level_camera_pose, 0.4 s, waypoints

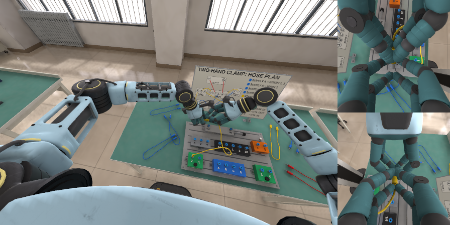R 201 460 304, -70 71 6, 9 0 100, 0, tips 19 -3 130, 19 6 133, -19 9 132, -19 -5 132. L 164 493 308, 50 87 -5, -10 0 -100, 7, tips 19 10 130, 19 -13 131, -19 -7 131, -19 4 130. Base. Camera 765, 0 81 59, 100 0 0
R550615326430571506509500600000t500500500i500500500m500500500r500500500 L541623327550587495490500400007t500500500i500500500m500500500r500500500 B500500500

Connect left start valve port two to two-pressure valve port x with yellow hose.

R550615326429570507510500600000t500532474i500453453m500453456r500547452 L541623327550587495490500400026t500511500i500491500m500489500r500514500
